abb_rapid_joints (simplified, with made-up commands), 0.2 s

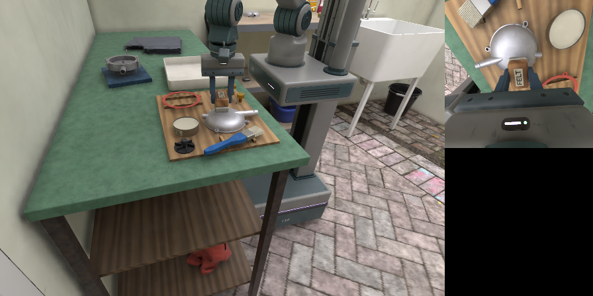R joints -32 28 11 114 -9 38 -33, 408 297 890, 0 0 -100, 99 -15 0, 37. Torso joints 495. Base. Camera 577 917 1195, -22 -77 -60, -97 25 3
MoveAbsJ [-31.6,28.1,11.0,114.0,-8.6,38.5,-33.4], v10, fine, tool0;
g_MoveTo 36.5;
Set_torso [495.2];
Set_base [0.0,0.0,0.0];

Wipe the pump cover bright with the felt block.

MoveAbsJ [-34.6,30.1,10.9,110.5,-9.1,40.0,-30.5], v150, fine, tool0;
g_MoveTo 0.5;
